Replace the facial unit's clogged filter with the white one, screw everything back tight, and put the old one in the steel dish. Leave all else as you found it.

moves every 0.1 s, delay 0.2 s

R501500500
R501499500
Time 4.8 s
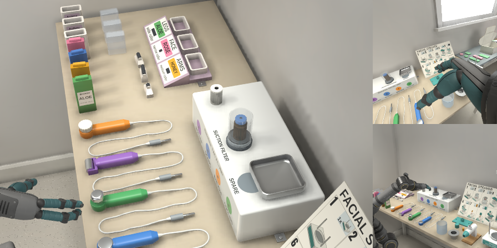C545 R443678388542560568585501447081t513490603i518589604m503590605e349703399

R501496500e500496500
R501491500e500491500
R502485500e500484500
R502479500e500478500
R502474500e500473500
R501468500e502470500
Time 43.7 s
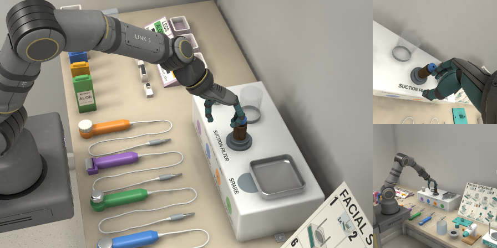C545 R519719475500600500598500482040t513511605i517562605m503564605e434634442

R520501517i501508501
R513500525i502507500
R505500529i502503500
R496499526i502500500
R488499522i500497500
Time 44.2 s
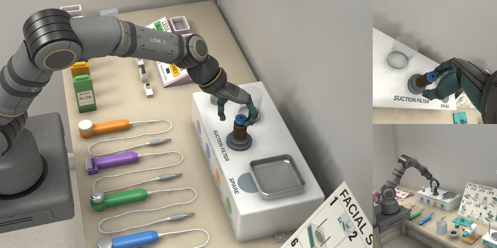C545 R526719479500600500598500482046t513511605i518571606m503568605e440638442

R481500513m501496500
R477500504m501493499
R478500491m500490499
R481500481m499489498
R488499472m498492499
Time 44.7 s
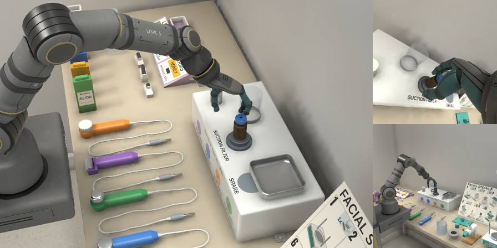C545 R520719486500600500599500483046t513511605i518568606m505571606e438636445

R496500469
R506501471
R513501477m499502501
R520501485m500504501
R523501495i499506500e517511493
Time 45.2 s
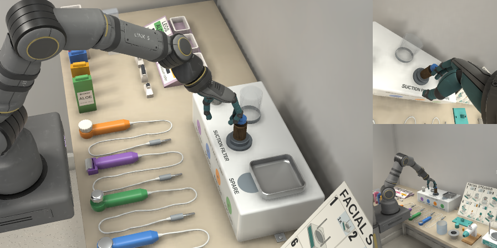C545 R518719477500600500598500483039t513511605i518563605m503563605e434634443

R523501507i500508500m500503500
R520501518i500509500
R513500525i501508500m500501500
R505500529
R496499526i502501500
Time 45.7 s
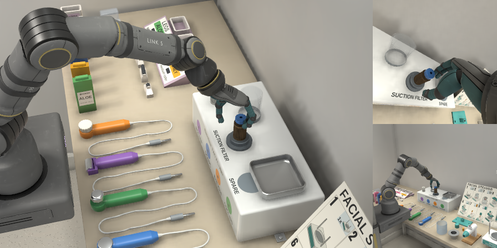C545 R525719478500600500598500482046t513511605i516571605m503567605e440638442

R488499522i501497500
R481500513i500496500
R477500504m501493499
R478500491m500491499
R481499480m499490498
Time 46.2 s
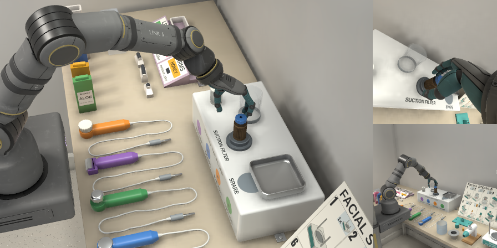C545 R523719485500600500598500482048t513511605i518569605m504574606e440638445

R488499472m499492499
R496500468
R505501471m498499500
R513501477m498502501
R519501485m499504501
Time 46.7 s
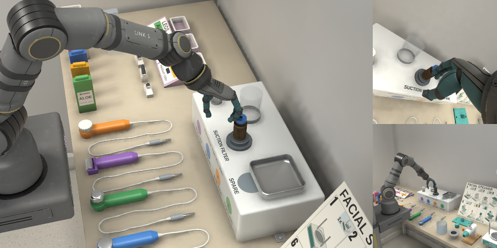C545 R517719478501600500598499483040t513511605i518564605m504563604e433634443

R523501495i500506501m500504501
R523501508i500507501
R520501518i501508501m500502500
R513500525i502507500m500501500
R505500529i502503500e512509507
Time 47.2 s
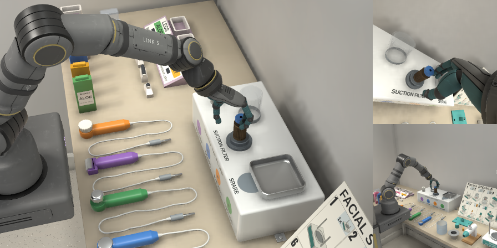C545 R523719475500600500598500482043t513511605i516567605m503567605e437636442

R496499525i501499500
R491499520i500497500
R499500512i500496500
R510500501m500494499
R516500485m500495499
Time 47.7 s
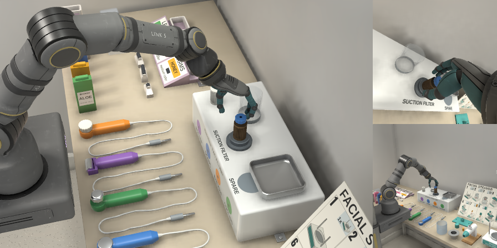C545 R525719485500600500598500482047t513511605i518570606m504572606e441639444

R515499475m500496499
R508499476m500499500
R504499483m500501501
hold
hold
